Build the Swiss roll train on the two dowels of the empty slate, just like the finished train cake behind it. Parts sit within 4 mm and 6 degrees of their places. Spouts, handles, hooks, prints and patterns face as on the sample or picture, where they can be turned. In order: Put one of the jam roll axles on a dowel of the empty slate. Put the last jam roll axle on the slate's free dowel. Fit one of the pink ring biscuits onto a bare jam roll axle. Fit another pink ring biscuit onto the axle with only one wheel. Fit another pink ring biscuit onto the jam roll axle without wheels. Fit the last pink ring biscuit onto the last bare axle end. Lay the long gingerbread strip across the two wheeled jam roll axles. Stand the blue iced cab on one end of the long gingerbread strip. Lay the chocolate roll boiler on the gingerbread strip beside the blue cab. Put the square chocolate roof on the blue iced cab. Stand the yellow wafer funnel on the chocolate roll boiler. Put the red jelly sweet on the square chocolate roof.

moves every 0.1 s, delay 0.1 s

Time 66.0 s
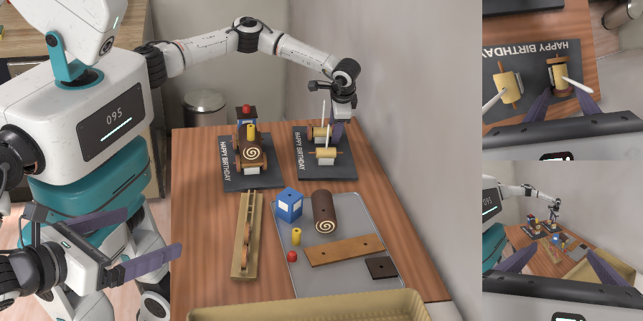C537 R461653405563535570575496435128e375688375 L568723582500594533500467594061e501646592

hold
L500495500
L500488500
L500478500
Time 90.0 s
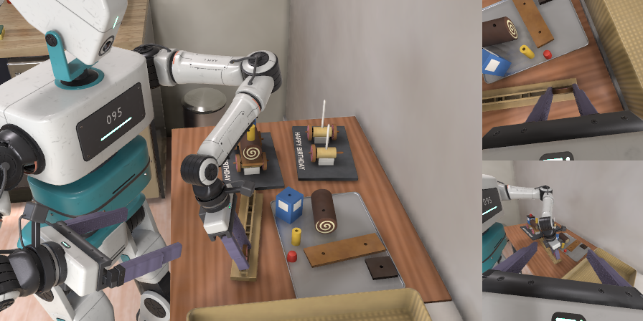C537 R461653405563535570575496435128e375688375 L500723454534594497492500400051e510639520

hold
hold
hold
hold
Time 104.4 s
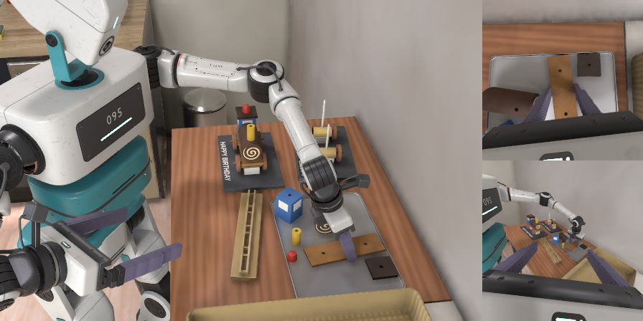C537 R461653405563535570575496435128e375688375 L561729466533594510527500404058e513649528

hold
hold
L499494500
L499487501e500490503
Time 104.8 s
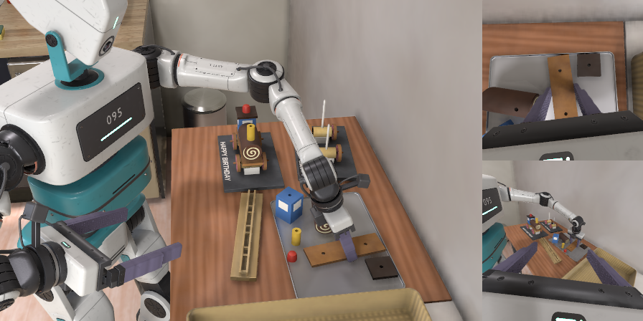C537 R461653405563535570575496435128e375688375 L561729466533594510527500404058e513648529

L500478504499503500500e502483511
L501471510500506500500e503481518
L501467520500510500500
L500467527500514500500
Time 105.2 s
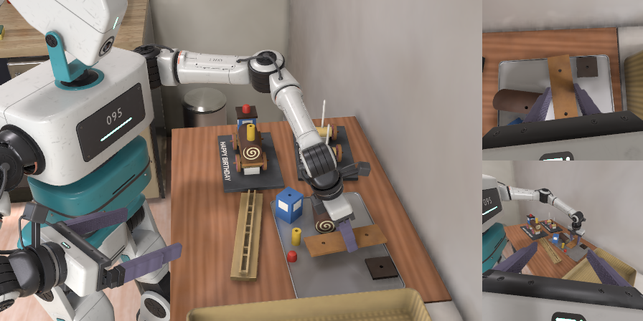C537 R461653405563535570576496435128e375688375 L561719469534594507521500402058e514641537

L500472532500517500500
L500478533500518501500
L500482533500518501500
L501484533501518500500
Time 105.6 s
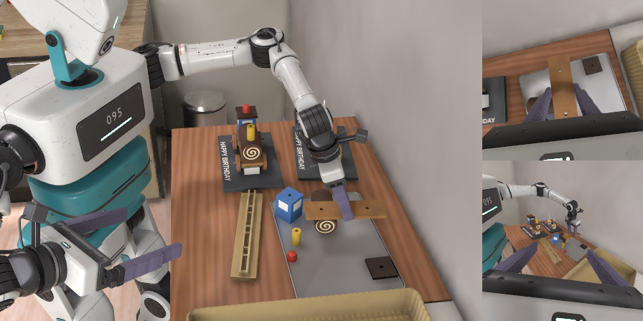C537 R461653405563535570576496435128e375689375 L561707483534594498495499400058e514636558

L500487534501518500500
L500488534500518500500
L500489534500518501500
L500489535501518501500
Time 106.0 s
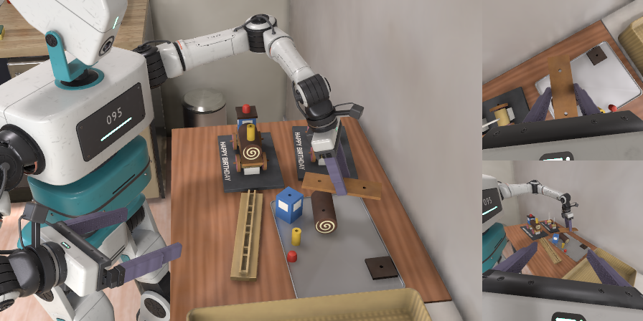C537 R461653405562535570576496435128e375689375 L561701498533594489468500405058e509636577

L500490535501519500500
L499490534500519500500
L499490534500518500500
L499490535500518500500
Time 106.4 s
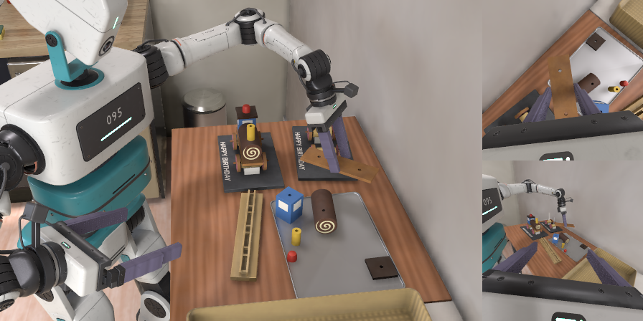C537 R461653405562535570576496435128e375688375 L560697513528594480443500418058e501639592

L499489535501519500500
L499490535501519500500
L500490534500519500500
L499490535500519501500
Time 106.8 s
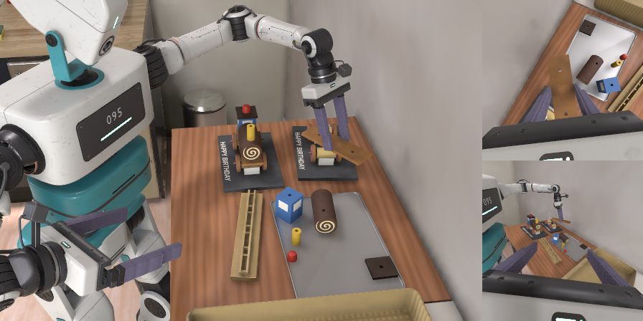C537 R461653405563535570576496435128e375688375 L560692528522594473422500437058e493641601

L499490535501519500500
L499491535501518500500
L499491536501518500500
L499492535500519500500
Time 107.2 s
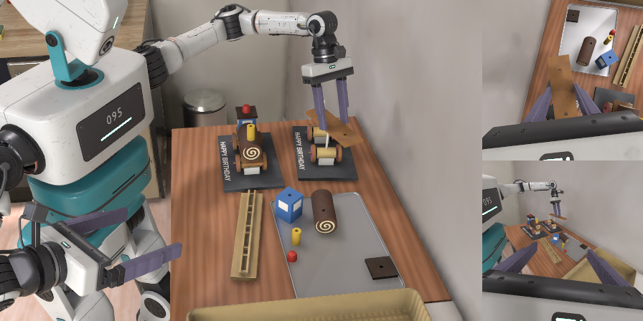C537 R461653405563535570575496435128e375688375 L559688544513594468408500461058e489643605

L498494535500519500500
L498495535501519500500
L499500534501518500500
L499505531500516500500
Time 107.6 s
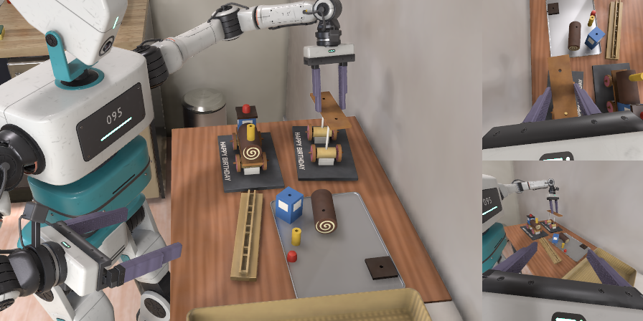C537 R461653405563535570575496435128e375688375 L558685559504594466401500488058e488643606

L499509520500510500500
L500510509501504500500
L500508502
L500504500
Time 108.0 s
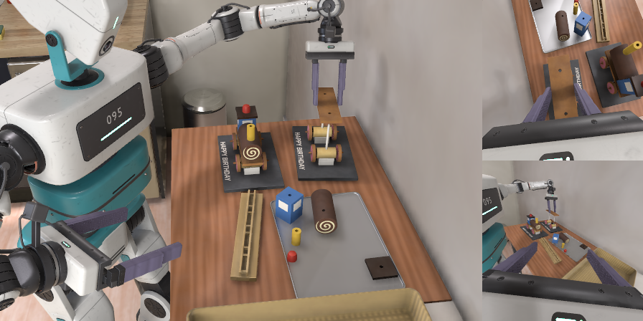C537 R461653405563535570575496435128e375688375 L558689566500594465400500501058e487644607

hold
hold
hold
hold
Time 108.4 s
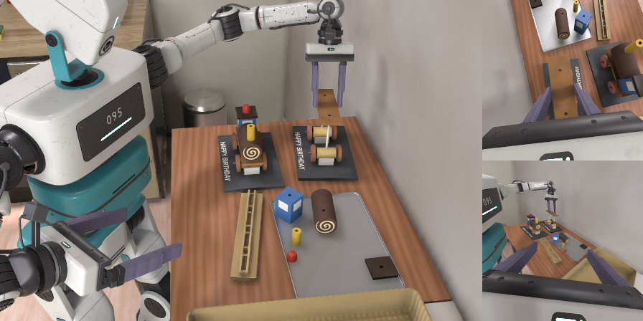C537 R461653405563535570575496435128e375688375 L558690566500594466400500501058e487644607

hold
hold
hold
hold
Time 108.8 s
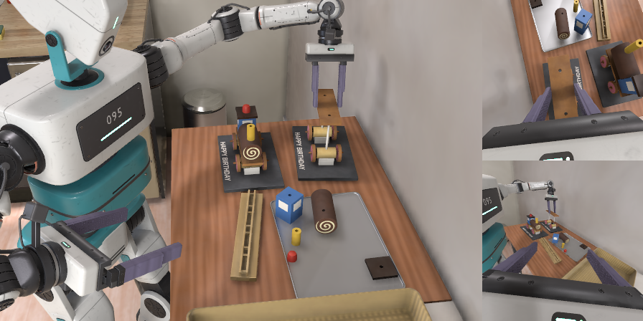C537 R461653405563535570575496435128e375688375 L558690566500594466400500500058e487644607

hold
hold
hold
hold
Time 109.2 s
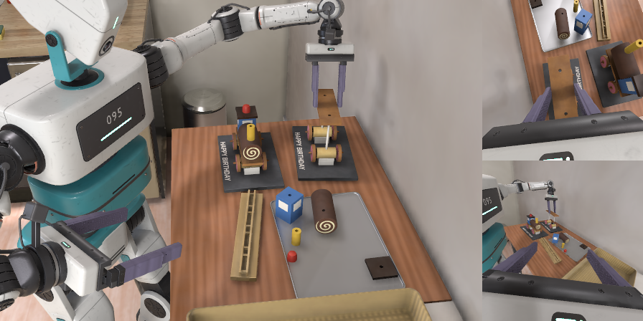C537 R461653405563535570575496435128e375688375 L558690566500594466400500500058e487644607

hold
hold
hold
hold
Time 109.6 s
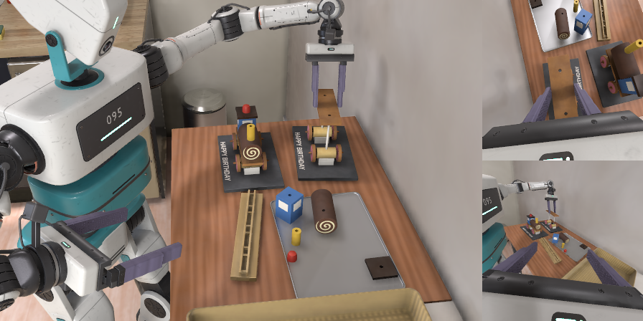C537 R461653405563535570575496435128e375688375 L558690566500594466400500500058e487644607

hold
hold
hold
hold
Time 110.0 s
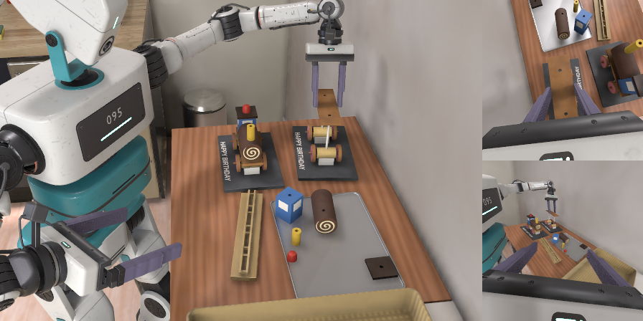C537 R461653405563535570575496435128e375688375 L558690566500594466400500500058e487644607

hold
hold
hold
hold
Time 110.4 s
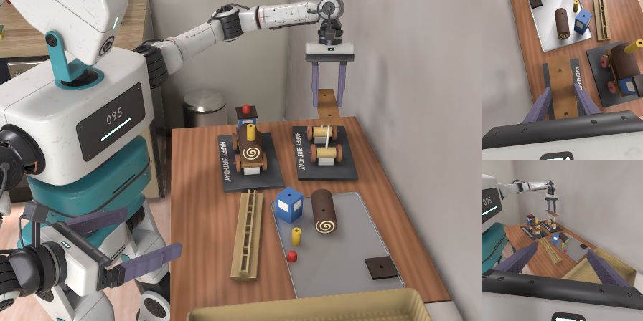C537 R461653405563535570575496435128e375688375 L558690566500594466400500500058e487644607

hold
L501503500
L501506499
L500507499
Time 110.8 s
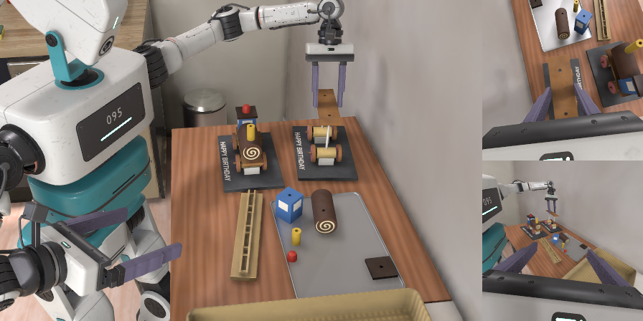C537 R461653405563535570575496435128e375688375 L558691566500594466400500500058e487644607

L500508500
L500511501
L500514500
L500519500
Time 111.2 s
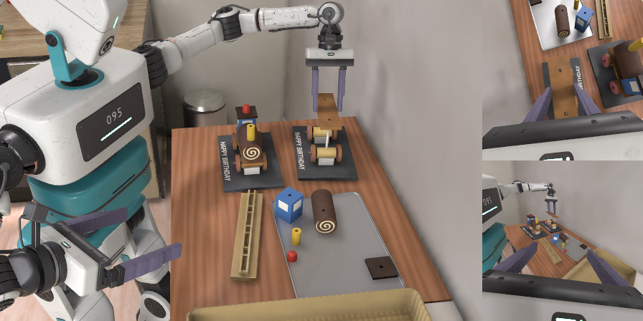C537 R461653405563535570575496435128e375688375 L558695566500594466400500500058e487645607

L500523500
L500524500
L500525500
L500525500
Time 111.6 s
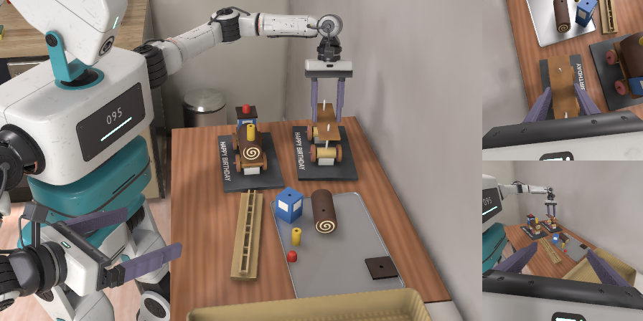C537 R461653405563535570575496435128e375688375 L558705566500594466400500501058e486646608

L500523500
L500518500
L500513500
L500508500
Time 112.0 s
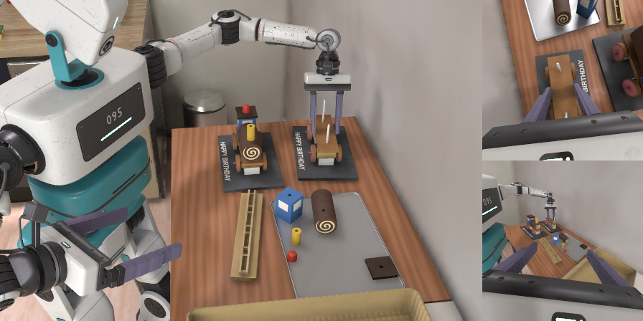C537 R461653405563535570575496435128e375688375 L558714566500594466400500501058e486647608

L500505500500500499510
hold
L500501500
hold
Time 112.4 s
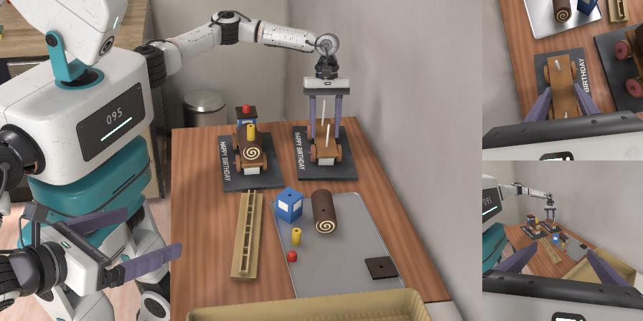C537 R461653405563535570575496435128e375688375 L558716566500594466400501501058e486648608

hold
hold
hold
hold
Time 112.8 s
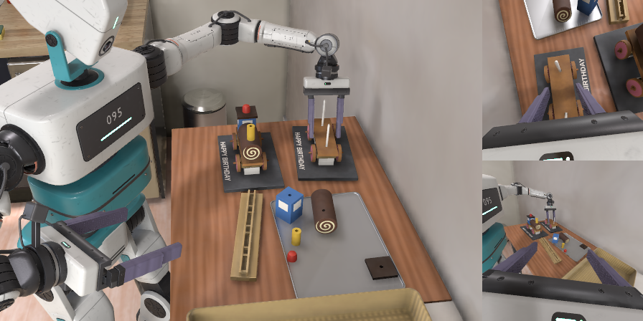C537 R461653405563535570575496435128e375688375 L558716566500594466400501501068e486648608

hold
hold
hold
L500495500
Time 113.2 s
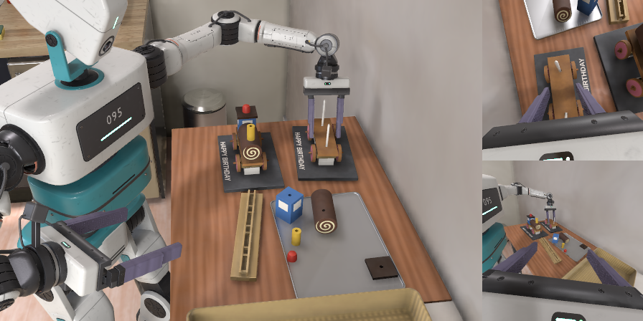C537 R461653405563535570575496435128e375688375 L558716566500594466400501501068e486648608

L500488500
L500478499
L498470497500499501500
L496462491500497501500
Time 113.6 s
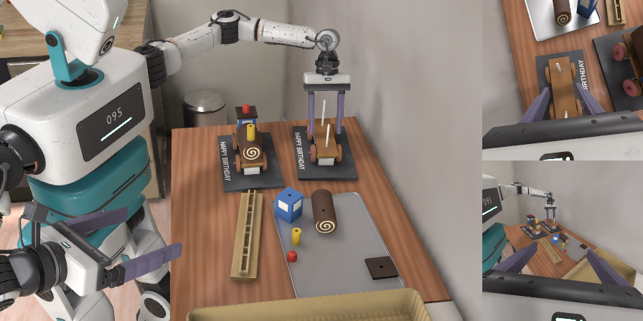C537 R461653405563535570575496435128e375688375 L558709566500594466400501500068e485647608

L493458483500494500500
L488464471500490500500
L483475462500487500494
L481487456500486500500
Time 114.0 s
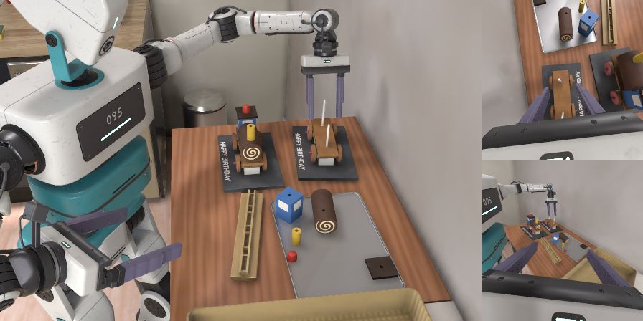C537 R461653406563535570576496435128e375688375 L554693556504594466401501489068e484645609

L480497454500484501500
L480506453499484501500
L480511454499484500500
L480513455499484500500
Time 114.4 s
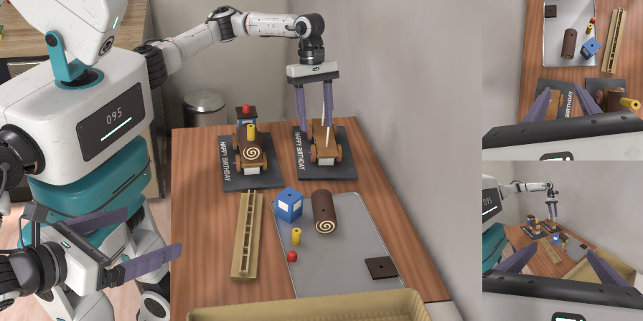C537 R461653405562535570576496435128e375688375 L546693536512594468406501466062e485645608

L481513456499484501500
L481514457499485501500e516495484
L482514459499486500500
L483512461499486500500
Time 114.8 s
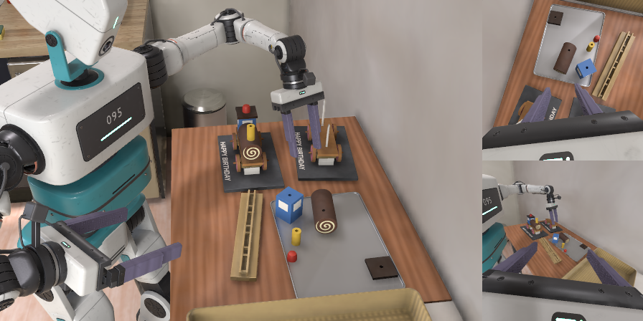C537 R461653405563535570575496435128e375688375 L537699517519594472416501445062e493644602

L483514463500487501500
L485514466500488501500
L487513471499489500500
L491511480499493500500
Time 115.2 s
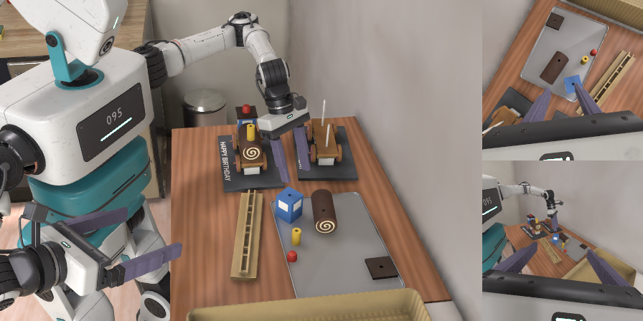C537 R461653405563535570575496435128e375688375 L531705501524594476428500431062e502643590

L494509489499496500500
L498505495
hold
L500500500
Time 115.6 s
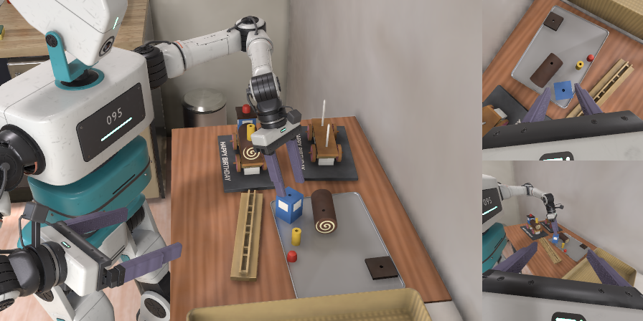C537 R461653405563535570575496435128e375688375 L529708497525594476432500427062e504644588

hold
hold
hold
hold
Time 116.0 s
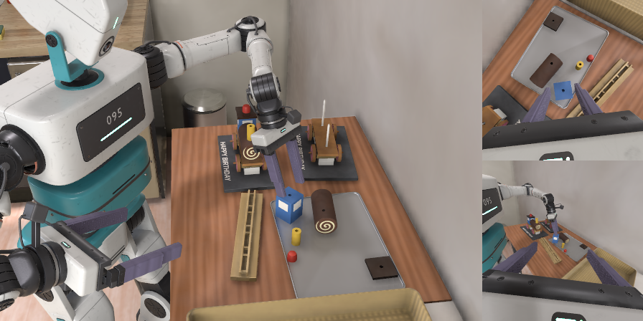C537 R461653405563535570575496435128e375689375 L528708497525594476432500427062e504644588

hold
hold
L500503500
L500508500
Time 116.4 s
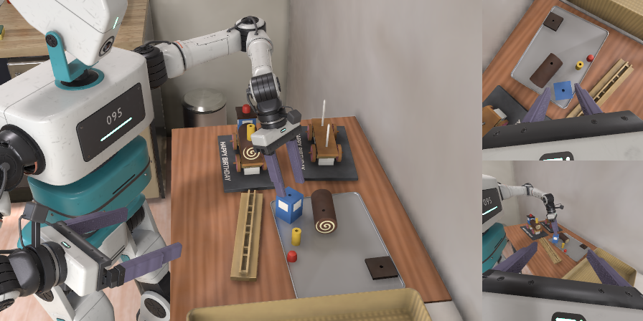C537 R461653405563535570575496435128e375689375 L529708497525594476432500427062e504644588

L500514500
L500517500
L500517500e501503497
L500516500500500500497e501500497
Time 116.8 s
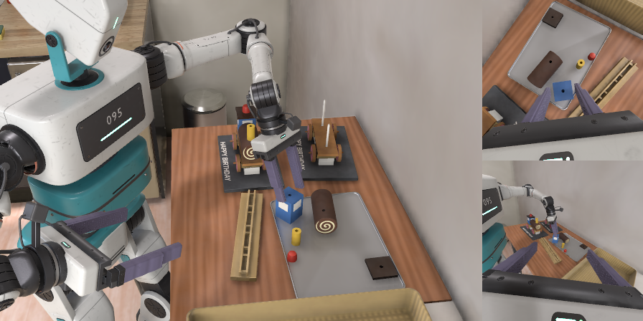C537 R461653405563535570575496435128e375688375 L529714497525594476432500427062e504646587

L500512500e501502497
L500508500
hold
hold
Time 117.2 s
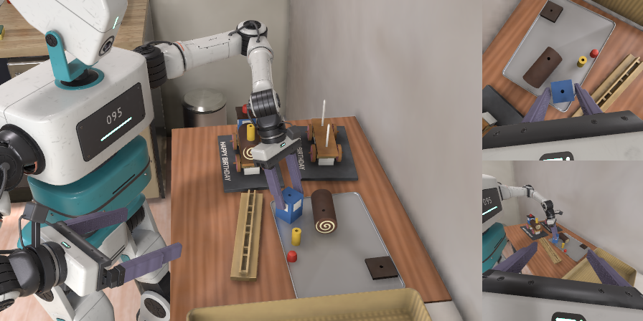C537 R461653405563535570575496435128e375688375 L529719497525594476432500427059e504647587

L500500500500500500497
hold
L500500500501500500497
hold
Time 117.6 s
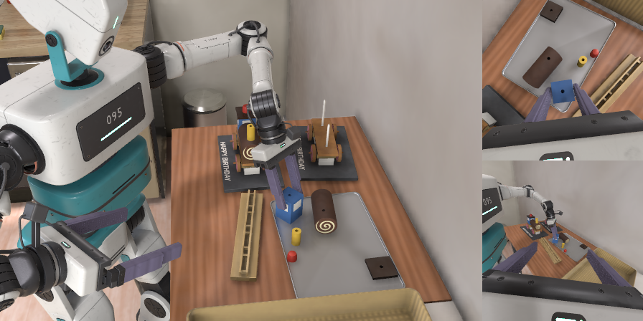C537 R461653405563535570575496435128e375688375 L529719497525594476432500427053e504647587

L500500500500500500497
hold
L500500500500500500497
hold
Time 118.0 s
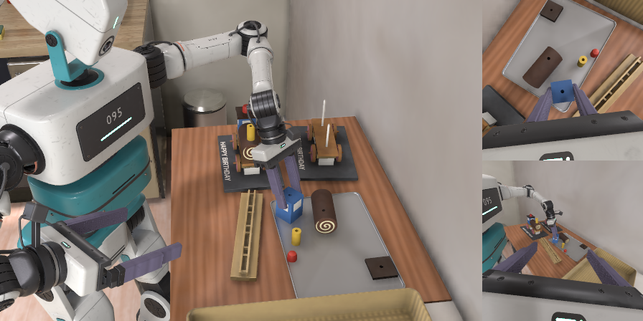C537 R461653405563535570575496435128e375688375 L529719497525594477432500427050e504647587

hold
hold
hold
L500500500500500500497
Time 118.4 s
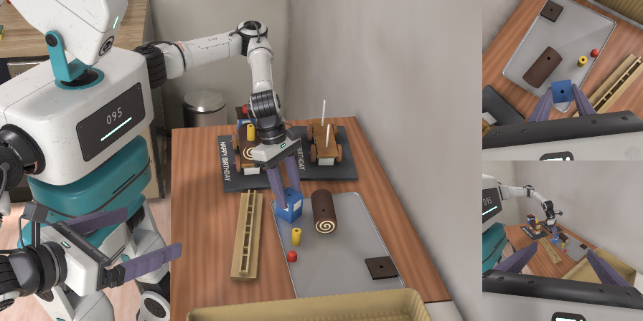C537 R461653405563535570575496435128e375688375 L529719497525594477432500427048e504647587

L500500500500500500509
L500500500500500500497
hold
hold
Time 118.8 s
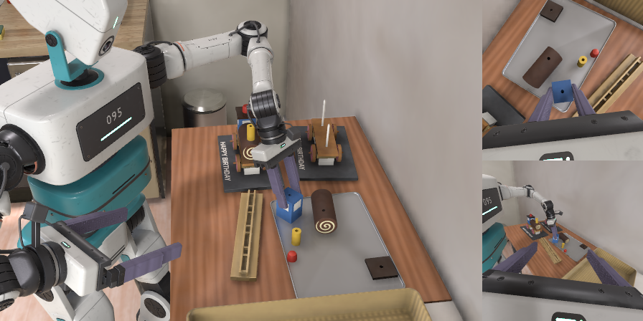C537 R461653405563535570575496435128e375688375 L529719497525594477432500427047e504647587

hold
L500500500500500500509
L500501500500500500497
hold
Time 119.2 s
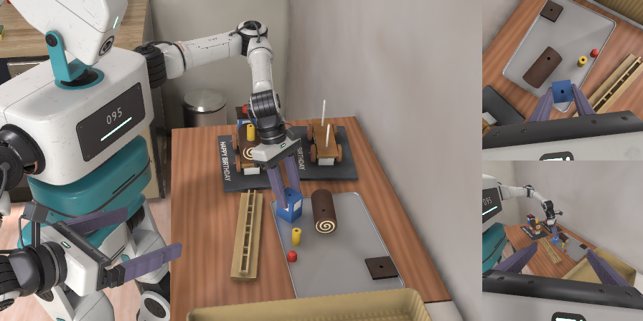C537 R461653405563535570575496435128e375688375 L529719497525594477432500427045e504647587

hold
hold
L500500500
hold
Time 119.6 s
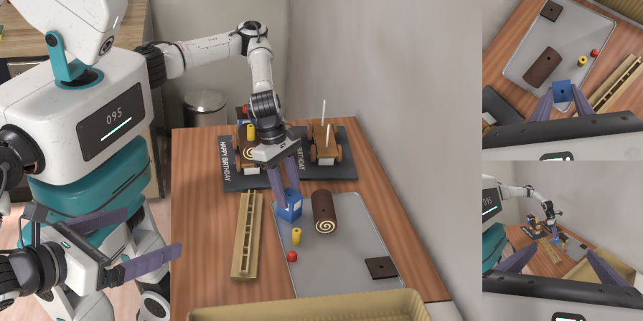C537 R461653405563535570575496435128e375688375 L529719497525594477432500427044e504647587

hold
hold
hold
hold
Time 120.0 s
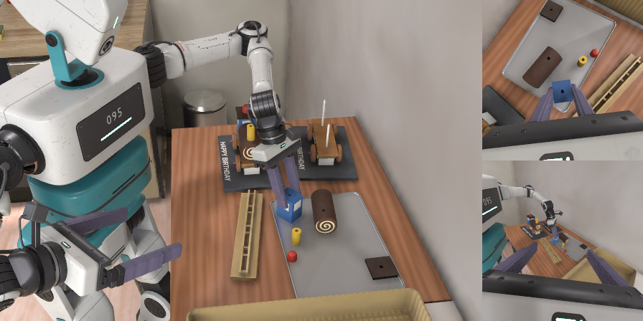C537 R461653405563535570575496435128e375688375 L529719497525594477432500427044e504647587

hold
hold
hold
hold
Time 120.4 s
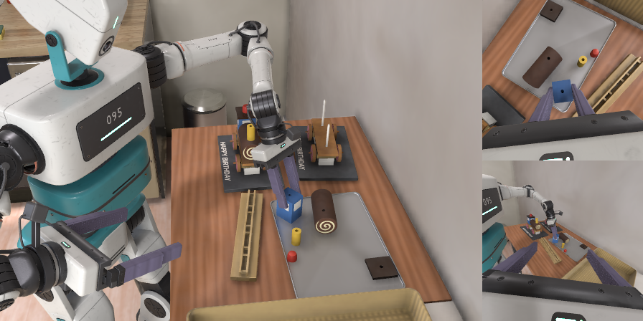C537 R461653405563535570575496435128e375688375 L529719497525594477432500427044e504647587

hold
hold
hold
L500495501
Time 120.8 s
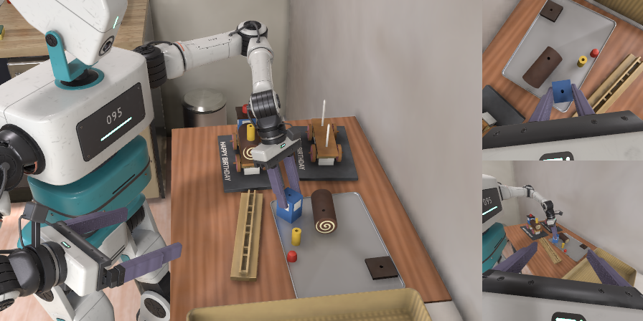C537 R461653405563535570575496435128e375688375 L529719497525594477432500427044e504647587

L500488502
L503478507500502500500
L506471515500504500500
L510468526500507500500
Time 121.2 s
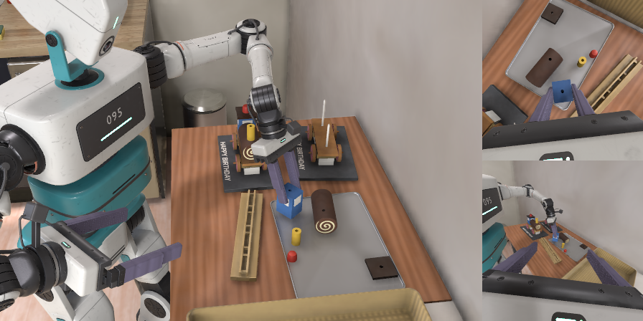C537 R461653405563535570575496435128e375688375 L529712499525594476430500428044e502645591

L513468535500510500500
L516471541500512500500
L516474543500513500500
L516476544500513500500
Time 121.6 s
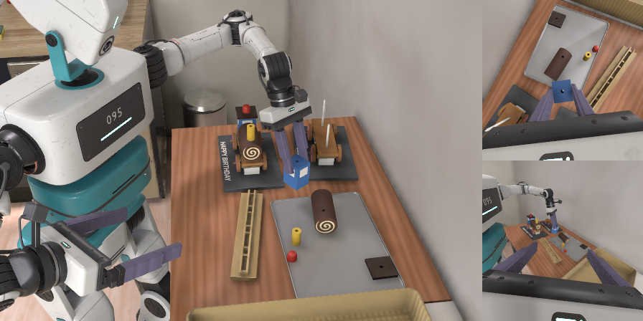C537 R461653405563535570576496435128e375688375 L535699515520594472420500440045e491644604

L517478544500513500500
L517478545501513500500
L517479545501513499500
L516479545500513499500
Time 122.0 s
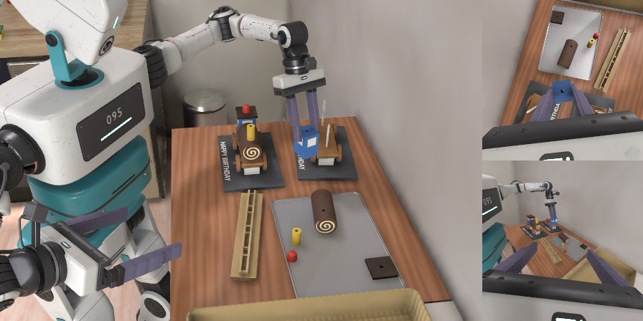C537 R461653405563535570575496435128e375688375 L542689534515594469410499456044e483645610

L516479546500513500500
L517480545501513500500
L517481543501513500500
L516482541501512499500
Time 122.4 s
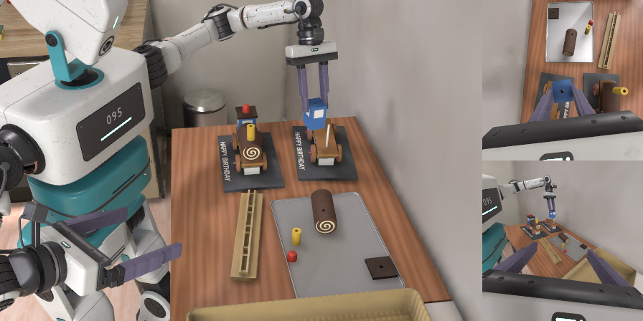C537 R461653406563535570575496435128e375688375 L549680554508594466403499475044e483645610

L515484541501512499500
L515486540501512500500
L514490538501511500500e512489488
L512501531501509499500
